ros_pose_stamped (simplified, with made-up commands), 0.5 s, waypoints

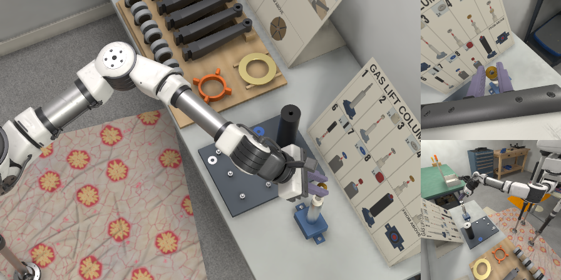R 829 -426 242, 60 -43 -68, -59 -81 0, 22. Base. Camera 285 -809 1682, 25 38 -89, 82 -57 -1
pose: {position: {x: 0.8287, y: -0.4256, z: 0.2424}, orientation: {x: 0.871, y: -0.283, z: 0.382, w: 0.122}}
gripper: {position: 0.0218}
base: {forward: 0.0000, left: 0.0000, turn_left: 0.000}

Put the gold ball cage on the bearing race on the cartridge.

pose: {position: {x: 0.8286, y: -0.4253, z: 0.2366}, orientation: {x: 0.873, y: -0.283, z: 0.377, w: 0.122}}
gripper: {position: 0.0000}
base: {forward: 0.0001, left: -0.0001, turn_left: 0.000}
